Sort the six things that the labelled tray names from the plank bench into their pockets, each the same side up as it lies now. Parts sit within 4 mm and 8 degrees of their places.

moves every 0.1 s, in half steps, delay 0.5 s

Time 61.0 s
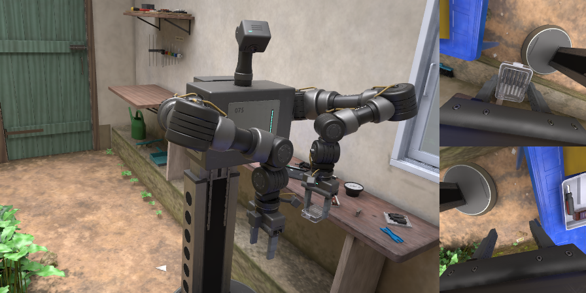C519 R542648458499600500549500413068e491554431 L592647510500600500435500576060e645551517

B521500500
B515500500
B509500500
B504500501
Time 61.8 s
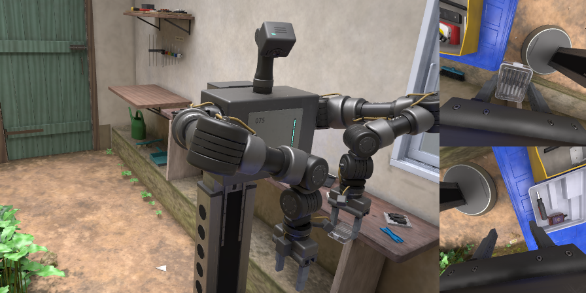C519 R552649434500600501549501413068e502554411 L603646486501600501436500577060e656550497

L504500502 B500500535
R501500503 B501500545
B502500551
B501500555
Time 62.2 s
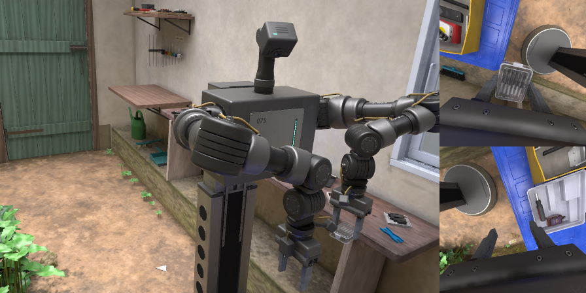C519 R555648435500600500551500414068e507554409 L604646488501600500434500575060e658550500

B499500559
R500498504 L498498504500498500500 B498500565
B499500570
B500500574
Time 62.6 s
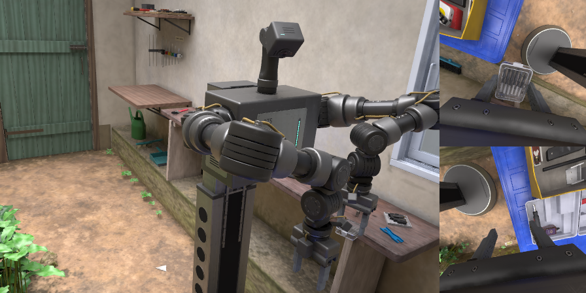C519 R569649436500600501560501420068e524554407 L612646495500600501426500567060e663550515

B501500577
B500500581
B500500583
B499500585
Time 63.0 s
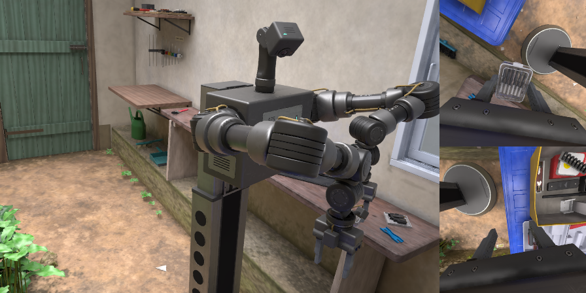C519 R584647446501600500572499431068e544554408 L617645511501600500416501555060e666550534

B500500586
B500500586
B500500586
B500500586
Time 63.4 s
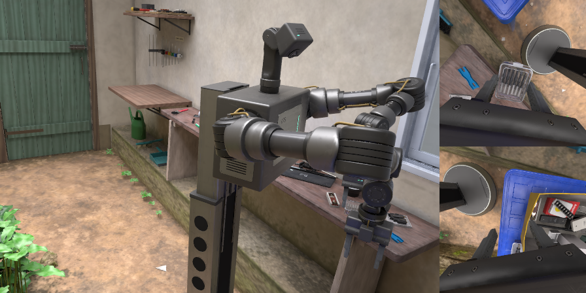C519 R611649462500600500587500451068e584555417 L626646533500600501405500531060e665551574

B500500583
B500500580
B500500575
B499500572
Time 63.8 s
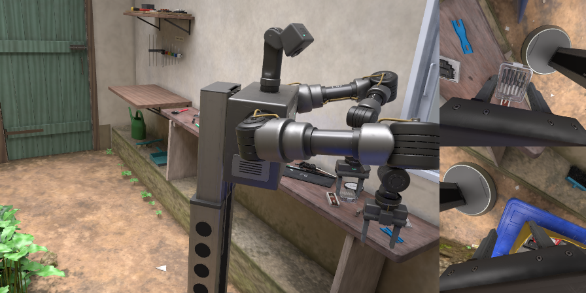C519 R628649481500600500596500472068e608555429 L628646554500600501400500509060e658551598

B500500566
B501500561
B501500557
B501500552
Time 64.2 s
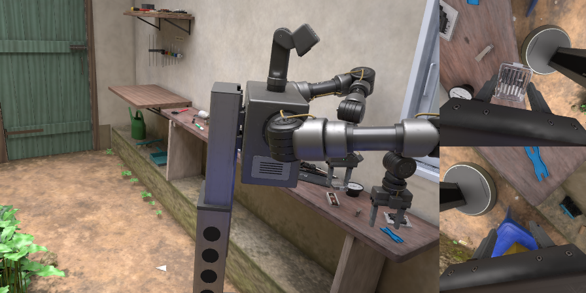C519 R642649507500600500600500496068e635554451 L624646577500600500401500485060e643550626

L470492497 B500500543
R475492493 B499500535
B498500527
B499500520
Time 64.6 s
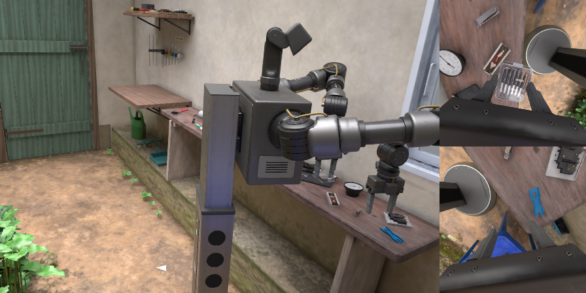C519 R651650531499600500598501518068e655554479 L618647596499600501407499463060e621550651

B501500513
R519512506 L521510507
hold
hold
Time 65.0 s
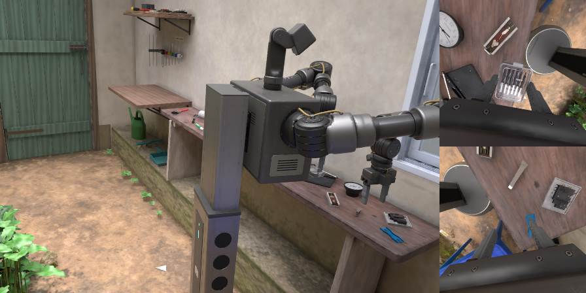C519 R648648545500600500596500529068e662554490 L608646605500600500412500453060e612550658

hold
hold
hold
hold
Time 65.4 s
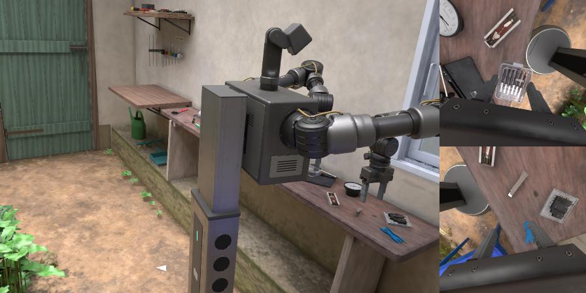C519 R651650550499600500594501533068e664555496 L608647609499600500414499449060e606551663

hold
hold
hold
hold
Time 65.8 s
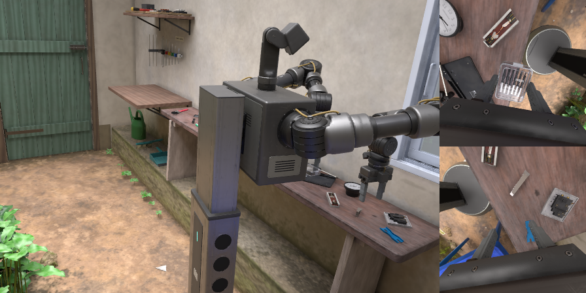C519 R649649549500600500594500533068e664555496 L607646608500600501414500449060e606551662

L497502521
L490504546
L482506578
L479508600
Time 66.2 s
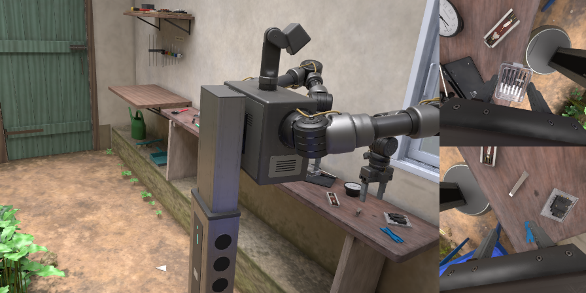C519 R649648549500600500594500533068e664555496 L607646608500600501414500449060e606551662

L477510613
L476510615e405512597
L476510615e398510590
L477508617e389514584
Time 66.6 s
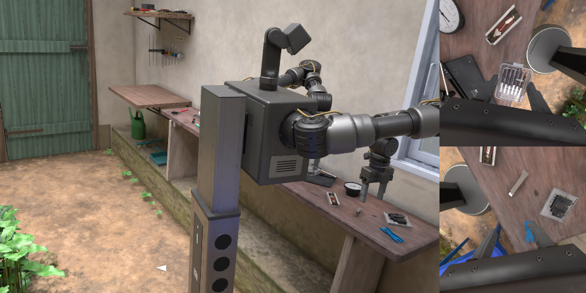C519 R650649549500600500594500533068e664555496 L606646612500600501414500449060e604551666

L477510619e385518573
L477510619500498500500e383518563
L477510617e389518551
L476508615
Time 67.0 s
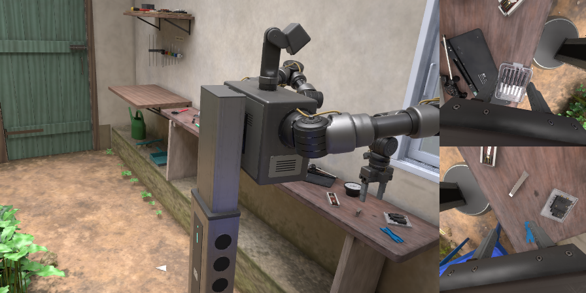C519 R649649549500600500594500533068e664555496 L602649634500600500414500449060e587554687

L476510616503500499500
L478510615
L478510615
L479510618e433512511
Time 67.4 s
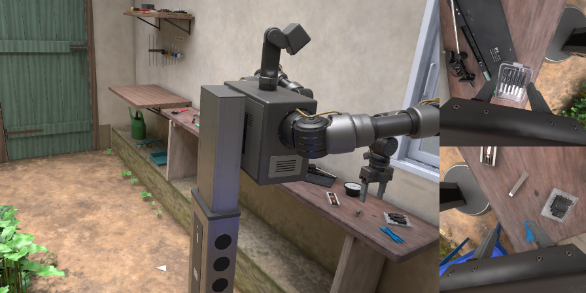C519 R649649549500600500594500533068e664554496 L596651661500600500414499449060e558559705

L477508617502498501500e447508506
L477508617e456508504
L477510617e468510503
L479510618e484506501
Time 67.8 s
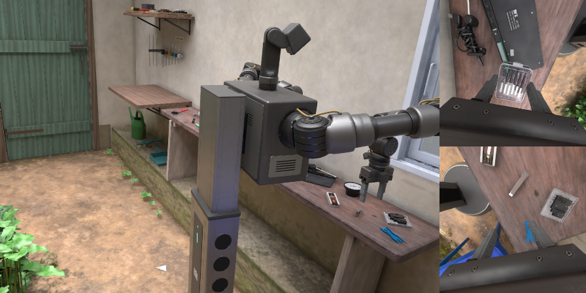C519 R649649549500600500594500533068e664555496 L592653682500600500414500449060e543562709

L480512616
L483512615
L481516614
L482520611503500499500
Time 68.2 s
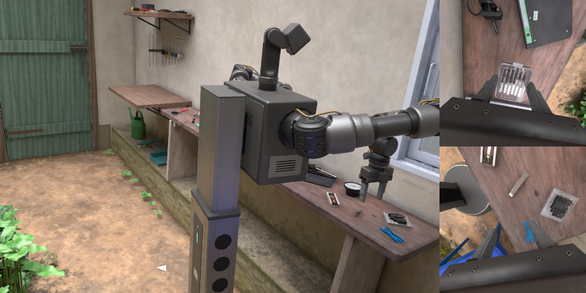C519 R649649549500600500594500533068e664555496 L587655706500600500415500448060e531565711

L486526593
L492532567
L497532536
L501526512e513524500
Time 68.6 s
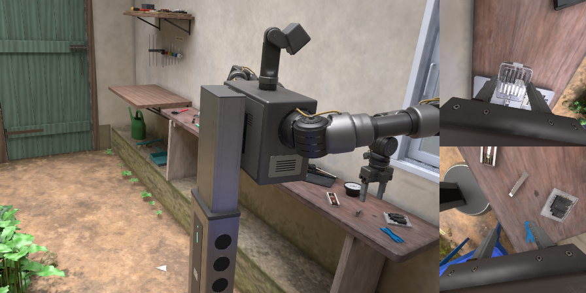C519 R649649549500600500594500533068e664555496 L581658733500600500415499448060e531567711

hold
L501504498
hold
hold
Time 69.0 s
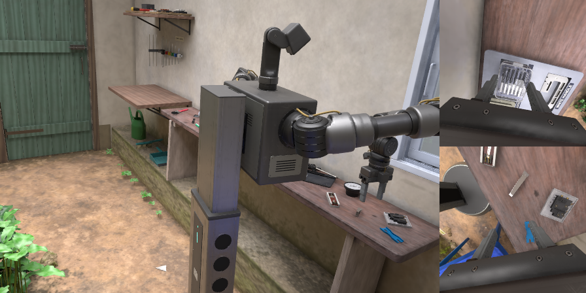C519 R649649549500600500594500533068e664555496 L578664750500600500415500448060e538571710

hold
hold
hold
L503498499
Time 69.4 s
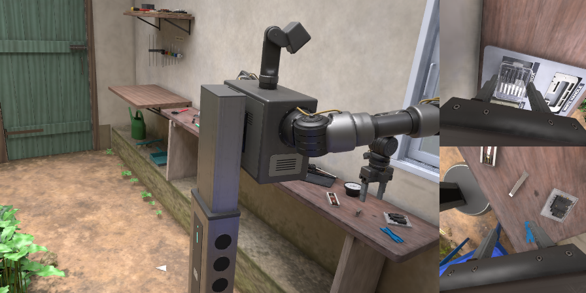C519 R649649549500600500594500533068e664554496 L578667751500600501415500448060e538573710

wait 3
L498500499
L497504497
L497506497
L499508497
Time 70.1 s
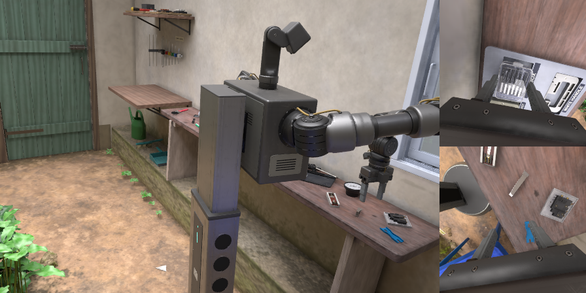C519 R649649549500600500594500533068e664554496 L578667751500600501415500448060e538573710

L498508499
L500510500
L500510500
L500508500
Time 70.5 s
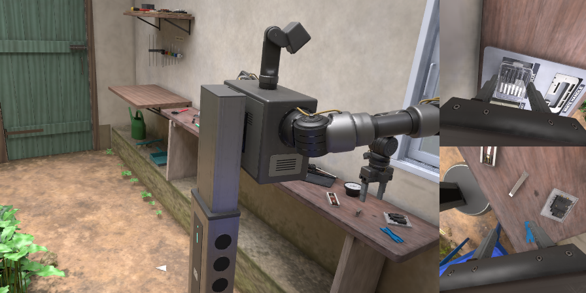C519 R649649549500600500594500533068e664554496 L578668750500600501415500448060e538573710

L500506500
hold
hold
hold
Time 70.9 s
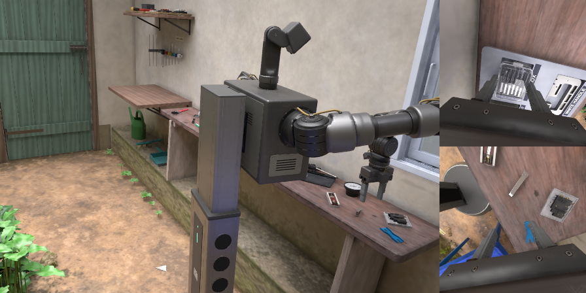C519 R649649549500600500594500533068e664554496 L578670750500600501415500448060e538574710

L501498498500500500510
L501498498500500500509
hold
hold
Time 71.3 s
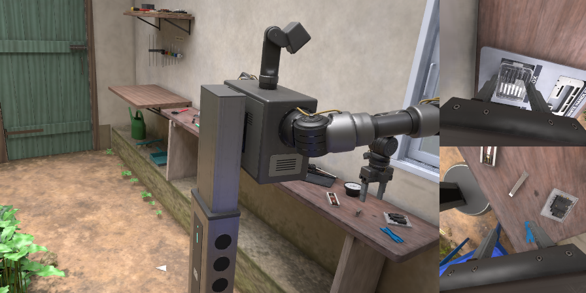C519 R649649549500600500594500533068e664554496 L578671750500600501415500448060e539575710

L498500499
hold
hold
L500500500
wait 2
R509506489500502500497 L501478498
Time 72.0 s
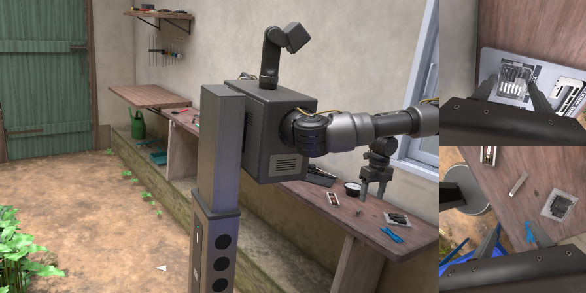C519 R649649549500600500594500533068e664554496 L578671750500600501415500448069e538575710

R522516477500502500489 L504456491
R537528462500504500500 L517434473500498500500
R549536450500506500493 L530424450500496500504
R556540444500506500500 L542432427500494500500
R556540444500506500496 L551448413499492502507
R548536454 L555468404499492502500e517482497
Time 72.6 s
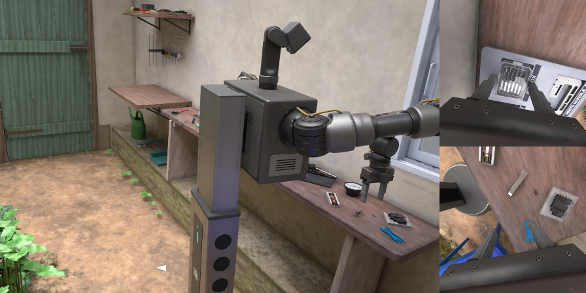C519 R651650547500600500595500532057e664555493 L578667750500600501415500448069e537573711

R535530466501504498500 L559480399498492499503e527476495
R521522479 L558490397498490499500
R510514492 L560494398498490499500
R503508497 L560500398497492501500e560480488
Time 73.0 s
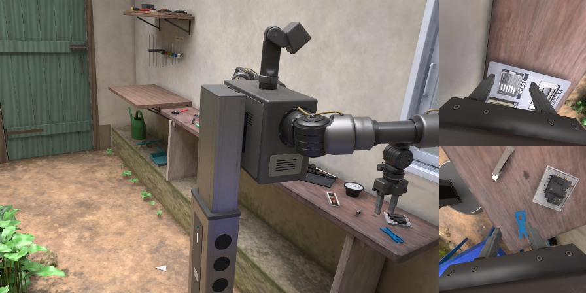C519 R661657538499600500596501529046e665560485 L585655739500600501416501445076e534568711

L560502398497492501505e567478484
L560500398498492499500e571482480
L558500397500492500503
L557498399500492500500
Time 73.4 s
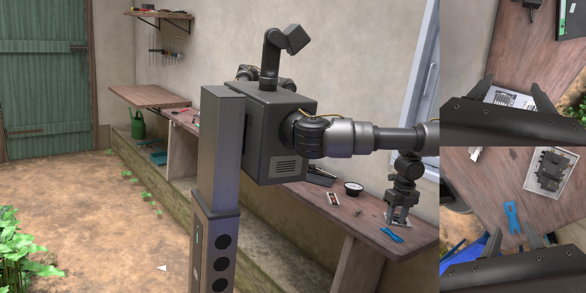C519 R667662532500600500596500527046e664565478 L597651719500600501420501440079e538564710

L557500399498490499500
L560502398498490499500e583496463
L560500398498492499505e588480452
L560498398498492499500e586480447
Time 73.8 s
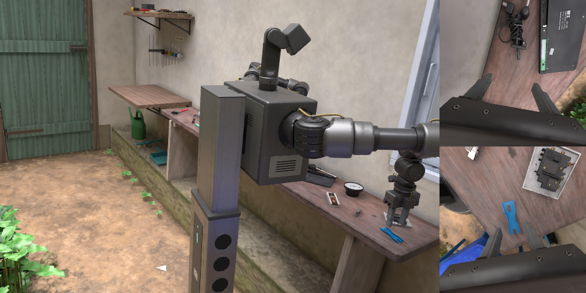C519 R668663532500600500596500527046e664566478 L609651698500600501424500435087e551561707

L557498399500492500503e583490443
L559500399500492500500e584498437
L558500401498492499500
L559500399498490499500
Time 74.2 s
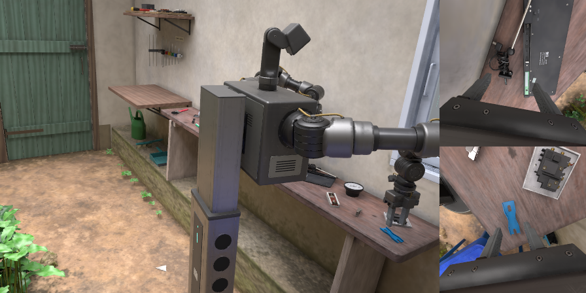C519 R668663532500600500596500527046e664565478 L623651674500600501429500430092e573559698

L557500399500490500505
L560500398500492500500
L559502399500492500503e567506412
L556504400498492499500e558504412
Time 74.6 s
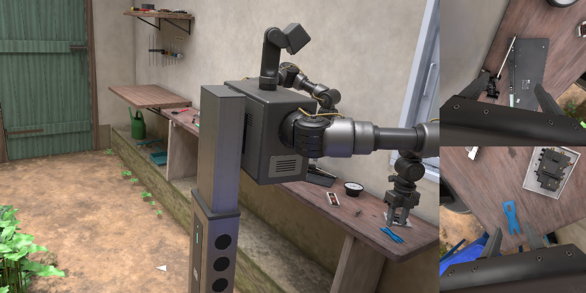C519 R668663532500600500596500527046e664566478 L635651653500600501433500426095e590558685

L555504404498492499500
L549506417500492500500
L540508432501494498500
L524512458
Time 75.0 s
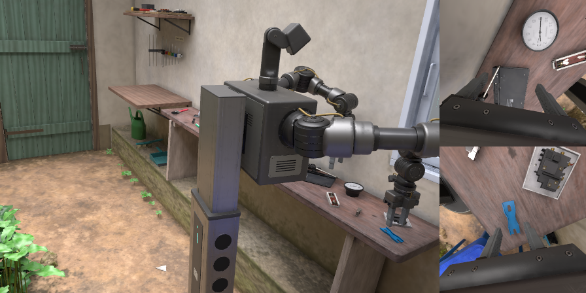C519 R668663532500600500596500527046e664566478 L646651635499600500438500422103e601559673

L512514479
L504510495
hold
hold
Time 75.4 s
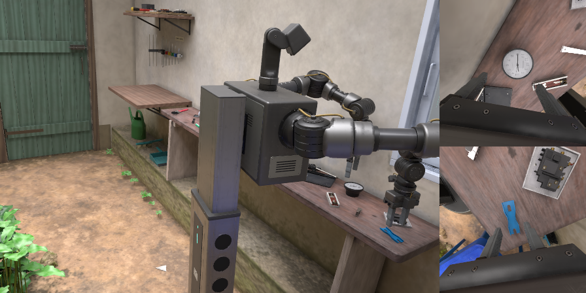C519 R668663531500600500596500527046e664566478 L658652615499600500443500418103e614562651

hold
hold
hold
hold
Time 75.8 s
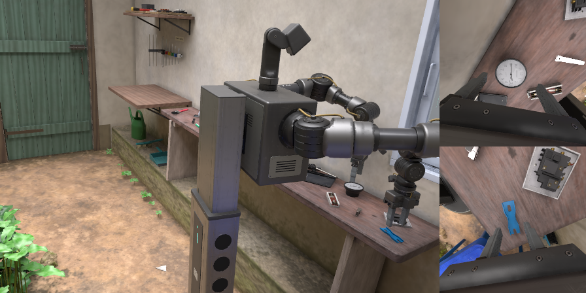C519 R668663532500600500596500527046e664566478 L659654612500600500443500418103e615563648

L499500502
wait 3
R498514505 L499516502
R496526509e503514517 L500532504500498500500
R496538509499502502500e504520520 L500544504
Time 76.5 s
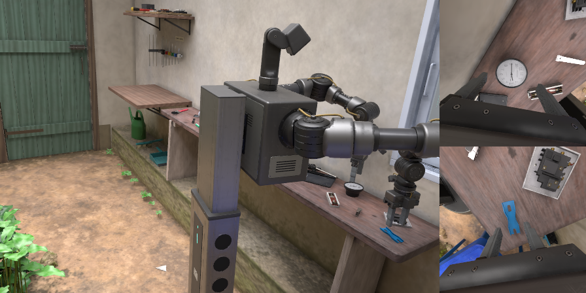C519 R668663532500600500596500527046e664566478 L659654613500600500443500418103e615563649

R497540507 L500546504
R498534505 L499540502
R500524500 L500526500
R501514498 L501518498
R498512499 L498514499
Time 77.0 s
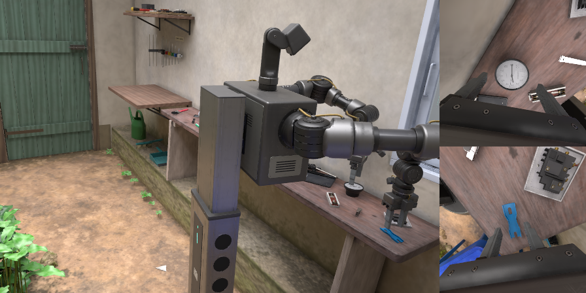C519 R667668533500600500597500526046e665568480 L659660613500600500444500417103e616567649

hold
L500502500
R500500500
R500500500501500498472 L500500500500500500474
